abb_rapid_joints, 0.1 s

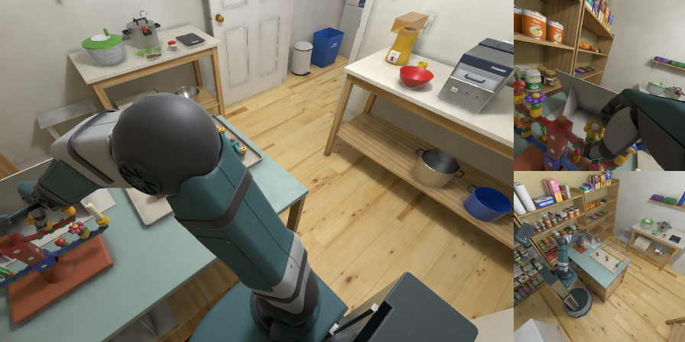R joints -30 20 110 -4 34, 581 344 265, 13 47 -87, 98 5 18, 37, tips 15 11 125, 15 82 126, 6 43 71. Torso joints 687. Base. Head -40 49. Camera 0 123 776, 50 -43 -75, -64 -76 0
MoveAbsJ [-30.5,19.6,110.2,-3.9,34.5], vmax, fine, tool0;
g_MoveTo 36.9;
Set_thumb [15.1,10.8,124.6];
Set_index [15.0,82.2,125.6];
Set_middle [6.4,43.2,71.1];
Set_torso [686.7];
Set_base [0.0,0.0,0.0];
Set_head [-40.1,48.7];

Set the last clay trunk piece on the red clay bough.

MoveAbsJ [-30.5,18.3,109.5,-1.9,34.5], vmax, fine, tool0;
g_MoveTo 35.9;
Set_thumb [15.2,11.8,124.6];
Set_index [15.0,82.9,125.6];
Set_middle [6.4,43.2,74.1];
